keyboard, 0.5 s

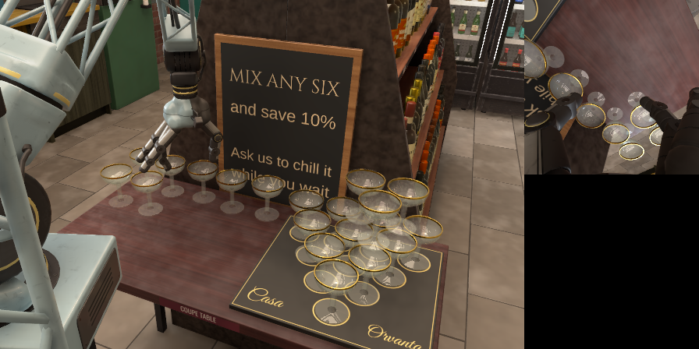R -180 543 1072, 1 100 0, -92 1 -38, 102, tips 0 -64 176, 30 125 157, 0 61 178, -30 124 158. Base. Camera 721, 1 48 88, 100 -2 0

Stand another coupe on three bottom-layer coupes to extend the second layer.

> a101 f28 w36 e1
